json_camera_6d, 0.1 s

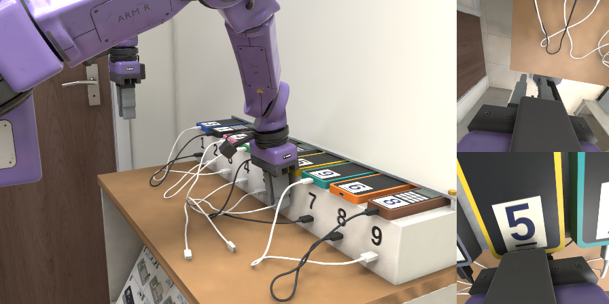R 100 95 920, 15 93 35, 47 24 -85, 15. L -242 -94 1115, 1 96 27, 47 24 -85, 26. Base. Camera 387, 0 -96 -27
{"right": {"position": [0.100, 0.095, 0.920], "rotation": [0.871, -0.289, 0.397, 0.468, 0.242, -0.850], "gripper": 0.015}, "left": {"position": [-0.242, -0.094, 1.115], "rotation": [0.884, -0.133, 0.449, 0.468, 0.239, -0.851], "gripper": 0.026}, "base": [0.000, 0.000, 0.000]}

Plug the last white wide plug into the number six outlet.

{"right": {"position": [0.098, 0.096, 0.920], "rotation": [0.871, -0.289, 0.397, 0.468, 0.242, -0.850], "gripper": 0.027}, "left": {"position": [-0.242, -0.094, 1.114], "rotation": [0.884, -0.134, 0.448, 0.468, 0.240, -0.851], "gripper": 0.026}, "base": [0.000, 0.000, 0.000]}
